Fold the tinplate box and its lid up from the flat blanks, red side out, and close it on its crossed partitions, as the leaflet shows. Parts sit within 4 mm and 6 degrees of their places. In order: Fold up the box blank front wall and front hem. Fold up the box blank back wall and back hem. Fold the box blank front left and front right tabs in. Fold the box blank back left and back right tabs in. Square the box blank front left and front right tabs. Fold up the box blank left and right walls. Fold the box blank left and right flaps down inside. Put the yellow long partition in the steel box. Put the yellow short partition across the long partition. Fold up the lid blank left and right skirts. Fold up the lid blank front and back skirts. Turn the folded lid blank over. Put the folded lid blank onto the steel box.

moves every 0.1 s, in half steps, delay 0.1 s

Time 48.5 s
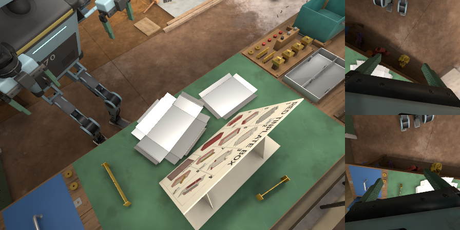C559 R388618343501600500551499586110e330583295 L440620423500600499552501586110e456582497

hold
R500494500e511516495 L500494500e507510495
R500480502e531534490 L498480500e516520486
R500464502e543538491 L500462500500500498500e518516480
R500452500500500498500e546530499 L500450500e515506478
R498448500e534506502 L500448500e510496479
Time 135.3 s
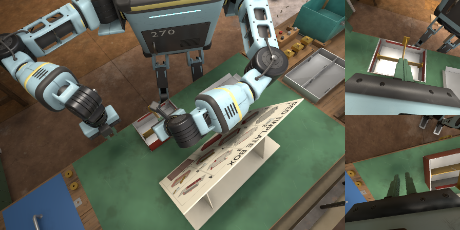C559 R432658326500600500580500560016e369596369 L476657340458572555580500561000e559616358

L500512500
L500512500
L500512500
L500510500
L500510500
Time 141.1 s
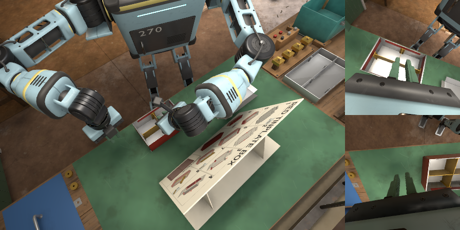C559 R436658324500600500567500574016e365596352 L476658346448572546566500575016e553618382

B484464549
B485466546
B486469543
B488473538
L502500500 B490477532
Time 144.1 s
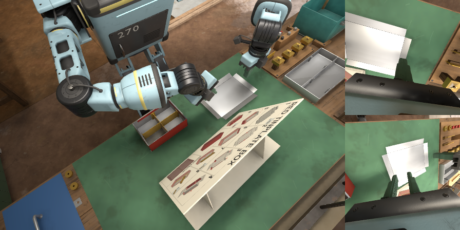C559 R524658365542585532568447551026e425609335 L565672396495600498579505561000e586609472

hold
hold
L502518500
L502534498
R500500500 L502530498
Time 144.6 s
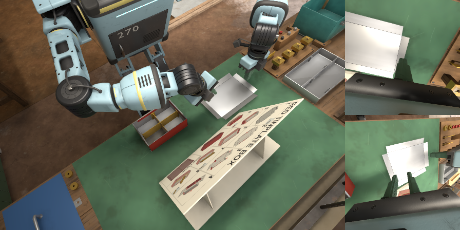C559 R524658365542585532568447551026e425609335 L566674396496600497580505560000e586610472

L500518498
L500510500
L498510500
L498510500e502494498
L498510498e502494496
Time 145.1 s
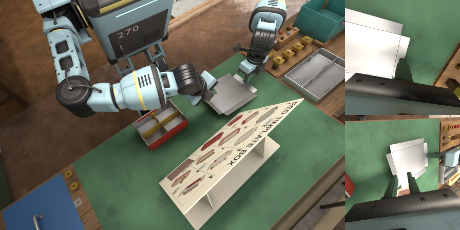C559 R524658365542585532568447551026e425609335 L566679396496600497580505560000e586611472

L498506498e500502498
hold
hold
R504512502
R510522503
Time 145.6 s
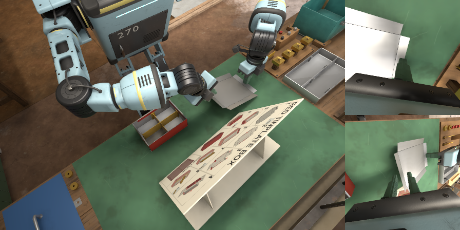C559 R524657365542585532568447551026e425609335 L566680396496600497580505560000e586611471

R515526506
R515524510502500498474
R509516509
R502506502500500500500
hold
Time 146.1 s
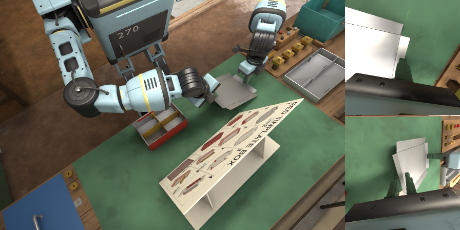C559 R527663367543584533567446551005e427613337 L566680396496600497580505560000e586611471

hold
hold
R500500498498500502500 L500500500
R498512496488500516500 L500480500
R495526493477500529500 L500458500498500500526
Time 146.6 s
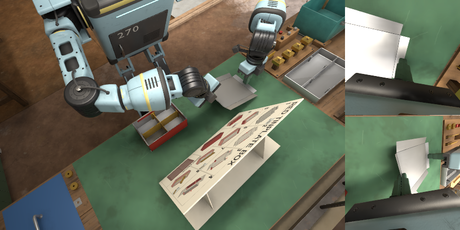C559 R527663367541586531568448552000e428613337 L566679396496600497580505560000e586611471

R494538497470500538500 L498446496493500509500
R494546497469500540500 L493448495488500518500
R494546497472500536500 L491450493484500520500
R496542497476500531500 L491450493485500522500
R498532498483500522500 L491448493485500522500
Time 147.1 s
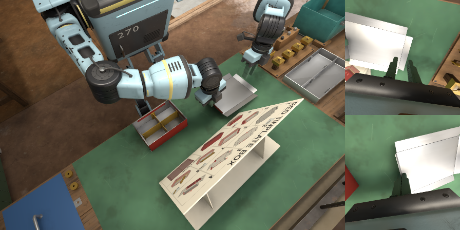C559 R525674365511599509579486560000e443607345 L564666395484598488578520559026e586608477

R500520500491500511500 L491450493483500522500
R498510500497500504500 L489450491483500522500
R498504500500500500500 L491452491484498520500
R500500500509500487500 L496470497491498513500
R500498500519500474500e451510462
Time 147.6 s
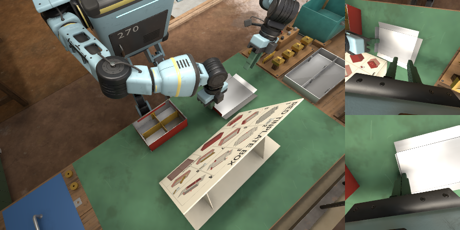C559 R525678365507600505579491560000e447608348 L562652393465590473572544555026e586605485

R498496498526500467500 L500500498
R498496498528500464500
R500496500524500469500
R500496500517500476500
R500498500510500487500
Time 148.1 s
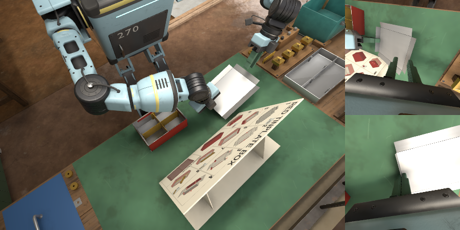C559 R525677365533591525573459555000e433614340 L562652393465590473571544555026e586605484

hold
hold
hold
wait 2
R502500502
hold
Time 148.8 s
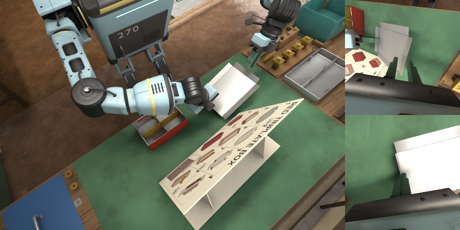C559 R525677365536589527571455554000e430616339 L562652393465590473571544555026e586605484

hold
hold
L496520500495500505500
L494540499491500511500
L491540495e498508504
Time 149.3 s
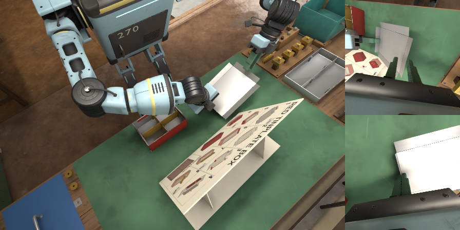C559 R525677365536589527571455554000e430616339 L561655393463588471570547553026e586606485

L489528489498500502474e501502490
L489514491
hold
hold
hold
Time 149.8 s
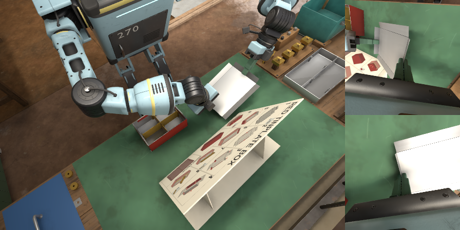C559 R525677365536589527571455554000e430616339 L559660391461587470569549553000e586607485

hold
R500498500500500498524
hold
L500500500
hold
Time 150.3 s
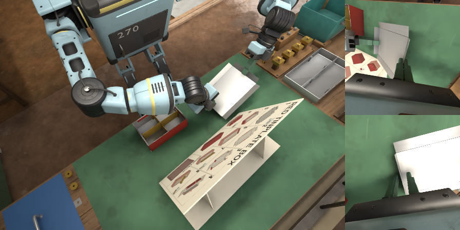C559 R525677365536589527571455554024e430616339 L559660391461587470569549553000e586607485

L502504500502500498500
R496490497 L504520503512500484500
R489476491 L507538507523500471500
R486466488 L509550509528502464500
R487468490 L509554507528502462500
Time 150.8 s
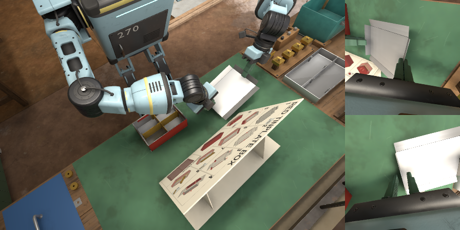C559 R523673364536589527571455554024e428613337 L561667393477596482576529558000e586608478

R491480495 L507552505528500464500
L504546503524500469500
R500500500 L504536502516500480500
L502524502509500489500
L500512502
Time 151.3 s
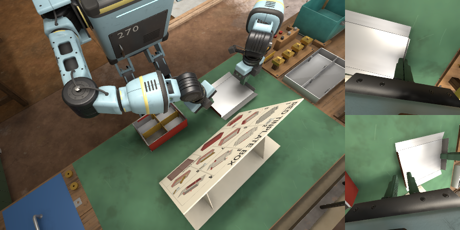C559 R522670363536589527571455554024e427612336 L562678393499600499579501561000e585611466

R500500500 L500504500502500498516
hold
L500500500
hold
R500498502502504500503 L500494500498500502508
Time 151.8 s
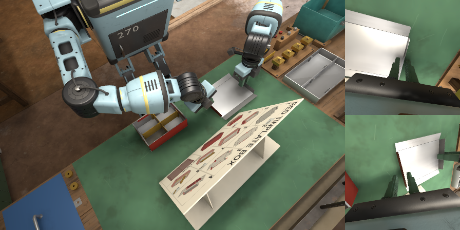C559 R522670363536589527571455554024e427612336 L562678393500600500579500561016e585612466

R501488510509528493500 L500472500491500513500
R503478522514552486500 L502450498483506522476
R504478532516562484500e469510490 L501452488478532521500e504480534
R506484537516562486500e481518496 L501468474478560515500e503488510
R508490537517562490500 L501484462479572509500e500498486
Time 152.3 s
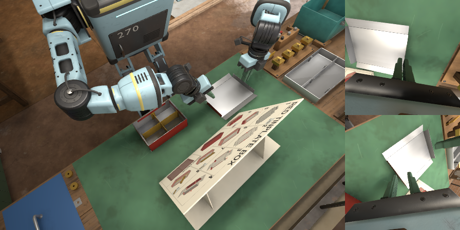C559 R522666369553583519580444520027e421613334 L562670392486598489587518546000e586609472

R508490537515560494500 L500494454478574505500
R507488541514562498500 L500498450480576500500
R507488541510566501500 L500500448481578494500
R509490541507568505500 L500500446484580488500
R509490541505566507500 L500502446490582483500
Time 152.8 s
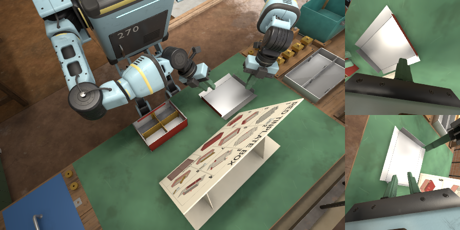C559 R524663379560580495575442467027e427619338 L562668378476596485595520474000e585610464

R507490543501566508500 L500508452494582481500e483496427
R505490542497568510500 L499520460497582478500e480494430
R504492532497550508500 L501520474500560482500
R502496516498522504500 L501510490501528492500
L500502498
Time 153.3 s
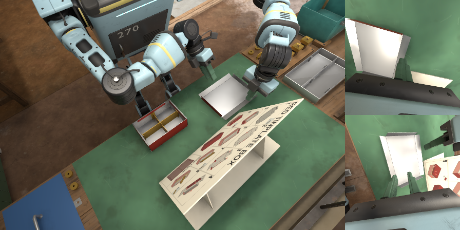C559 R526661389543584467551447433027e449621353 L562672368486599496560506420000e581610446

hold
R500500500500500500500
L500514500
L500536500
L498542500
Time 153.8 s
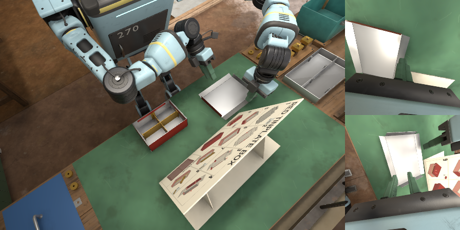C559 R526661389543584467551447432027e449621353 L562673368486599496560505420000e580611446

L498528500
R502512498 L500516500
R503530494 L498516502
R507538487 L498516502
R510530485498500500473
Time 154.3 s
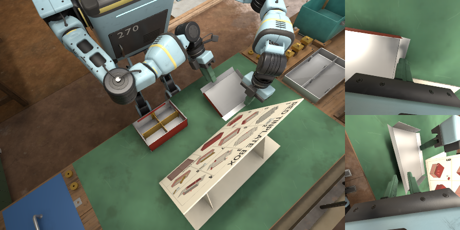C559 R527665388543584467551447432027e448623353 L562679368486599496560505421000e580614446

R509520487
hold
hold
R500502500502500500500
R500506500511500507500 L500494500
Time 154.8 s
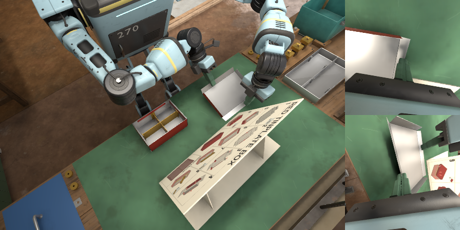C559 R528668386543584466551446433000e448624353 L562679368486599496560505421000e580614446

R498514502526500519500 L500470500500500500526
R496526502540500527500 L500454500504500503500
R497532504544500531500 L498456504513500510500
R497534504542500531500 L495462505520500516500
R498532502536500528500 L495462505522500517500
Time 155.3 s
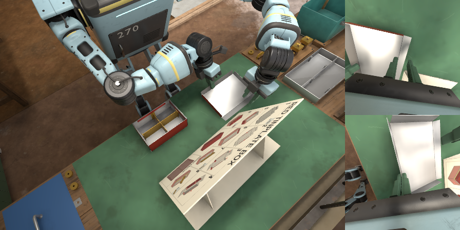C559 R527675387521598495560482422000e448627355 L561670369480598504560516421026e579611443

R498524502527500521500 L495462505522500517500
R498518502518500512500 L497464504522500515500e486484467
R498512500 L495464505522500515500e486484467
R500506500 L495464505520500516500e486488469
R500502500493502495500 L497474504516500512500
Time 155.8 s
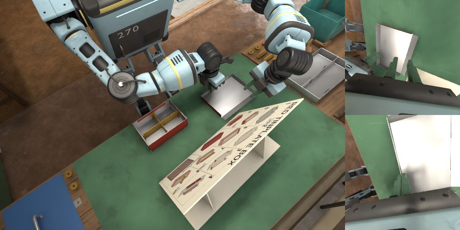C559 R527678387512599508561499421000e449629357 L560661370466592522556538426026e576608436

R500500500480502484500
R500498500471500477500
R500496502464500472500
R500494502467500474500
R500494502473500479500
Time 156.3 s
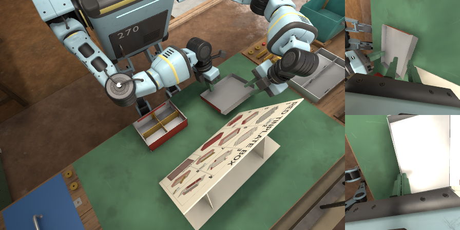C559 R527678387531593483557467425000e447629354 L560659370463589526554544428026e575607433

R500496500482500486500
hold
R500500500498500498500
hold
hold
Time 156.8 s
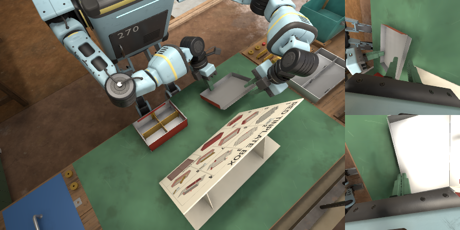C559 R527678387537590475555457428000e446628354 L560659370463589526554544428026e575607433

hold
hold
L502502500
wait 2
L498502502
L497516504504500503500
